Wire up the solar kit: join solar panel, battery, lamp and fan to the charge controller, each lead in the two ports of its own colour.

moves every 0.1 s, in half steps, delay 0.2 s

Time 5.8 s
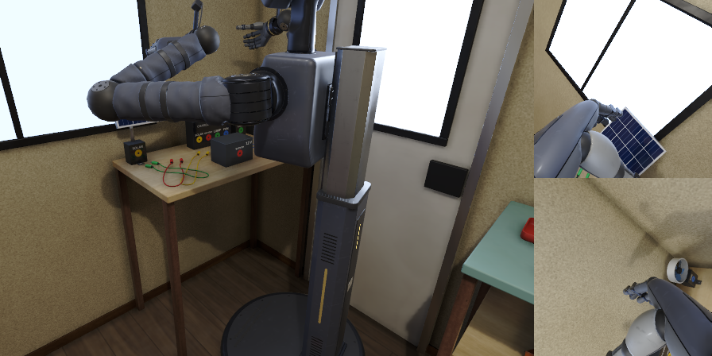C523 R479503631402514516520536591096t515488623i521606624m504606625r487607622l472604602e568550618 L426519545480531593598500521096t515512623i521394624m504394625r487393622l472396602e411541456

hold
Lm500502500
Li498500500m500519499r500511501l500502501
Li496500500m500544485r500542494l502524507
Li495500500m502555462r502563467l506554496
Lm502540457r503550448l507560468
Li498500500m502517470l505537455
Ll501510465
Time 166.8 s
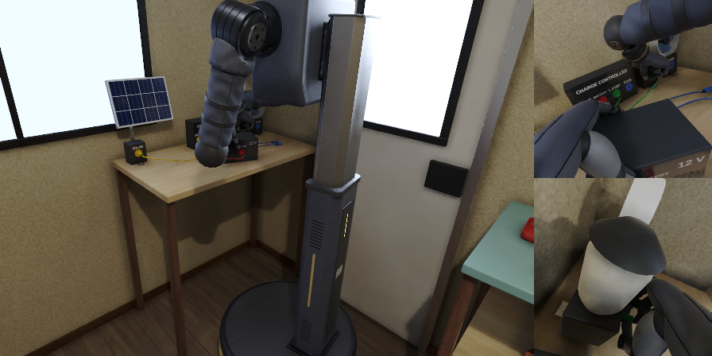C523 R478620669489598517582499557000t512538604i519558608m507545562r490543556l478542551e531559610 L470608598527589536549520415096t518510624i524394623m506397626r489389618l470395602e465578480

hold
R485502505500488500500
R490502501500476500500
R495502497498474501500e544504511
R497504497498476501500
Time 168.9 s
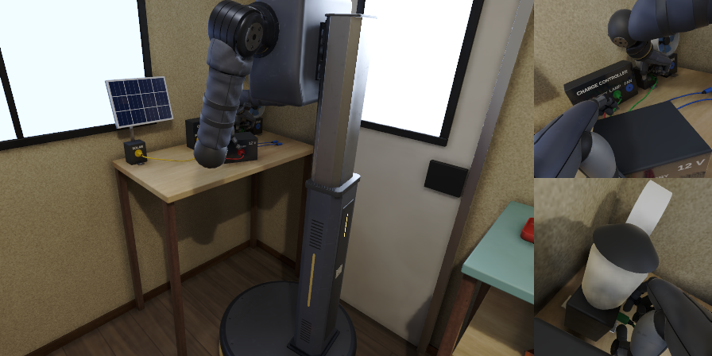C523 R477618669486598515571500570010t516530606i517566608m507543569r490541561l478541554e540559612 L470608598527589536549520415096t516528614i522377612m505381618r488375609l470382591e466579479

R530454471r500500502l501499503 L500432500
R527462474r500500502 L500432500
R520470479r500500502l500500501 L500444500
R511484488r500500502 L500468500
R503494497
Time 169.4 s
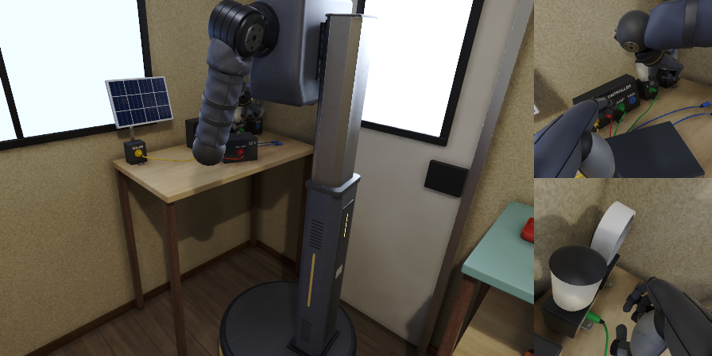C523 R485605662486598515571500570010t517529606i517565608m507543574r490541565l479538559e550559614 L470592598527589536549520415096t515526615i521380615m504380617r488379612l472384594e464578482

hold
hold
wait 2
R503498497e506494504
R505498496
R504498499
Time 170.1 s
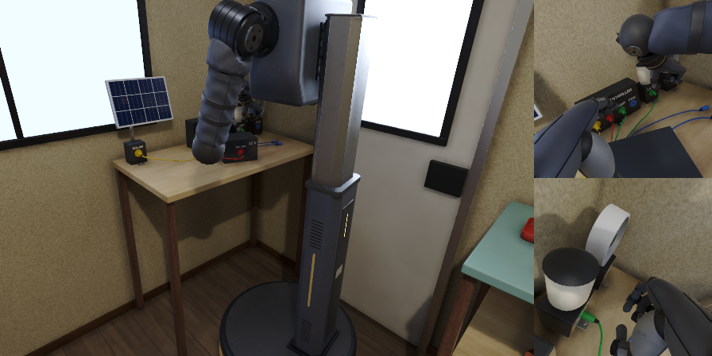C523 R486604661486598515571500570010t517529606i517565608m507543574r490541566l478539559e552559614 L470589598527589536549520415096t515526615i521380615m504380617r488379613l472384594e464577483

hold
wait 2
Lt500499501i499502502m500507501r500501501
Lt501495504i496506505m499533501r499520505l500507505
Lt501491506i495511507m500565481r500562494l502536513
Lt502489506i495512506m502563462r502574467l506568496
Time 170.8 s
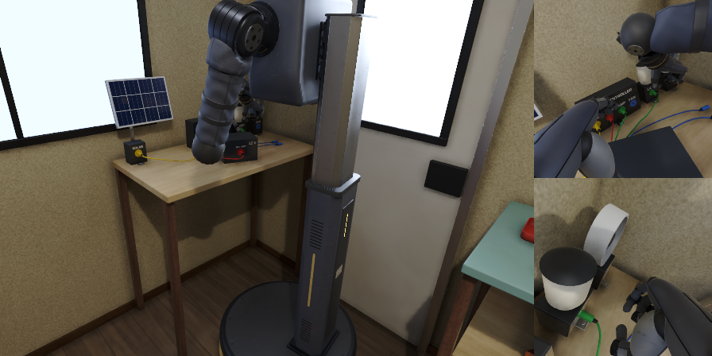C523 R486603661486598515571500570010t517529606i517565608m507543574r490541566l478539559e552558614 L470590598527589536549520415096t515526615i521381616m504382617r488380613l472384594e464577483

Lt500491504m504537463r502552452l506565463
Lt499494502m502512479r502519462l504535454
Ll501507472
Lm500501494l501500491
Lr500500498l501500497
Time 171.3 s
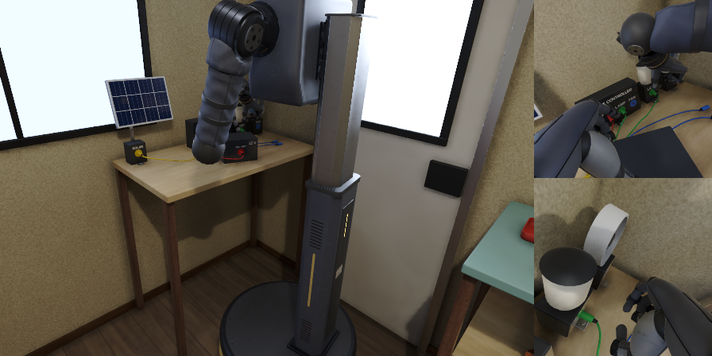C523 R486603661486598515571500570010t517529606i517565608m507543574r490541566l478539559e552558614 L470590598527589536549520415073t516513623i515394623m506455580r489460572l478462570e464577483

hold
hold
Ll500500499
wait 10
R511510482498500501500 L490500482500494500500t500486502i500515502
R523520461496500501500 L479504463499490498500t500483499i500519498
